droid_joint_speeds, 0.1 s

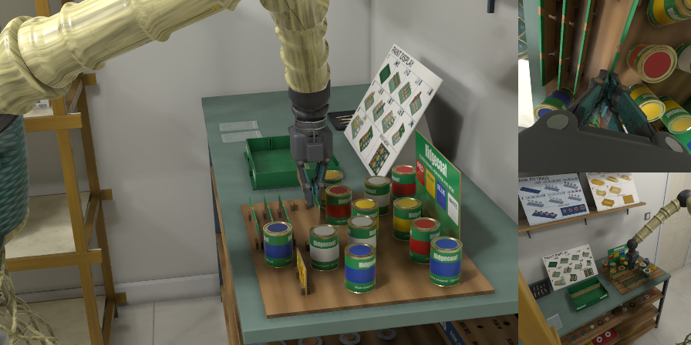R joints 128 47 26 112 -76 -51 -13, 669 -349 953, 0 0 -100, 86 -52 0, 2. Torso joints 734. Base. Camera -255 -1405 1574, 55 74 -37, 79 -61 -5

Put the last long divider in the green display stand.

[-0.09, -0.33, 0.20, 0.08, 0.06, 0.06, 0.38, 1.00, -0.020, 0.000, 0.000, 0.00]
